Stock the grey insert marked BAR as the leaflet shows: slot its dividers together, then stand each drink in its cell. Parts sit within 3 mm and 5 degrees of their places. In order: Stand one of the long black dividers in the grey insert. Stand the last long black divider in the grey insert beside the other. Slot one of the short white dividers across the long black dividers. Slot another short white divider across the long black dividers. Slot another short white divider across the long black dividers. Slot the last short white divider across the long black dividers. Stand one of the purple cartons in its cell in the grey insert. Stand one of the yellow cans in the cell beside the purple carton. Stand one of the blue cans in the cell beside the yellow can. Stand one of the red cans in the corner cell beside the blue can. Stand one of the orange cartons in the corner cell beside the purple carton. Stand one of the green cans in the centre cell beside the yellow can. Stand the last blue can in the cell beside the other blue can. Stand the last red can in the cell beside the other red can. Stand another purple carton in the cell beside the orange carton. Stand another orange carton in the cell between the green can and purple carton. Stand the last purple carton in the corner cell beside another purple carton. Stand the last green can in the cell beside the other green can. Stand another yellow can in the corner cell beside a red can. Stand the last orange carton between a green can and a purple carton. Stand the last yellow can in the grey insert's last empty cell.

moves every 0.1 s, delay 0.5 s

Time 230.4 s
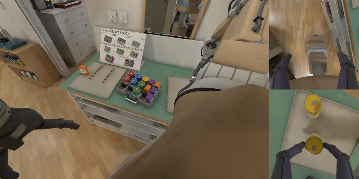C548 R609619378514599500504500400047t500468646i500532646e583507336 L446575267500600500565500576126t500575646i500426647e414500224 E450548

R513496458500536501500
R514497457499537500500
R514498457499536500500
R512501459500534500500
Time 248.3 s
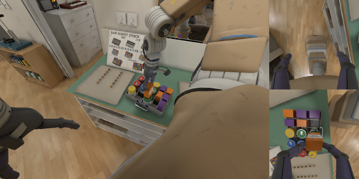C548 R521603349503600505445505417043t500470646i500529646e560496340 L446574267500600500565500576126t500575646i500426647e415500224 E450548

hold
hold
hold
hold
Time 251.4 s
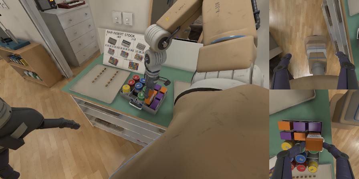C548 R523616345503600505444506417043t500470646i500529646e556504346 L446574267500600500565500576126t500575646i500426647e415499224 E450548

R500512498
R500512498
R500511498
R500507498
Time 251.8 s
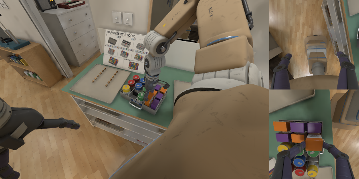C548 R523621345503600505444506418043t500470646i500529646e553507349 L446574267500600500565500576126t500575646i500426647e415499224 E450548

R500502499
R500499499
hold
hold
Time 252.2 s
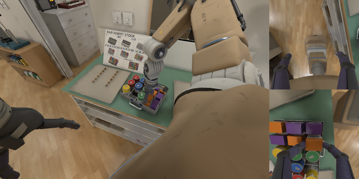C548 R523627345503600505444506417043t500470646i500529646e551512351 L446574267500600500565500576126t500575646i500426647e415499224 E450548

hold
hold
hold
R500500498
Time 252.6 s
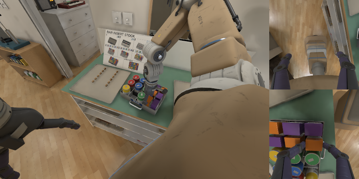C548 R523629345503600505444506417043t500470646i500529646e550513351 L446574267500600500565500576126t500575646i500426647e415499224 E450548

R499503498500499500500t500507499i500490498
R499502499t500502500i500497500
Rt500499500i500501500
Rt500498500i500503500
Ri500502500
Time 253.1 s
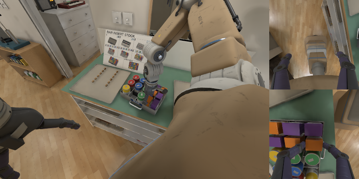C548 R523629345503600505444506417043t500470646i500529646e550513351 L446574267500600500565500576126t500575646i500426647e415499224 E450548

hold
R501498498
R501491498
R502481502501501500500t500494500i500506500
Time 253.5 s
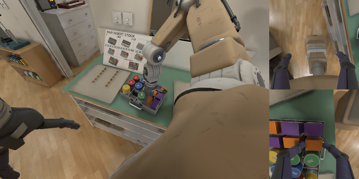C548 R523630345503600505445506417047t500468646i500531647e550514352 L446574267500600500565500576126t500575646i500426647e415499224 E450548

R508473516501505500500t500490500i500509500
R518469532501510501500t500492500
R533475549501515502500
R548484561501520502500e547503485
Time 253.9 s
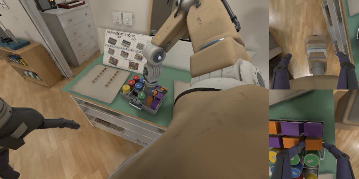C548 R523628345503600505445506417048t500467646i500532647e551513351 L446574267500600500565500576126t500575646i500426647e415499224 E450548

R560494562502521502500e536506487
R571497562503522502500e529508489
R578498552504522501500e522508491
R586498545504522501500e518509493
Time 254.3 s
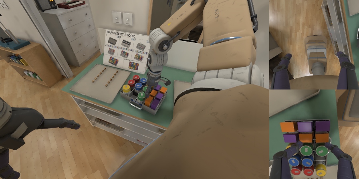C548 R531617359501600506433505426065t500458646i500540647e568508346 L446575267500600500565500576126t500575646i500426647e415499225 E450548

R588498534504521500500
R588498524504521500500
R587498514505522500500
R581498504505522500500
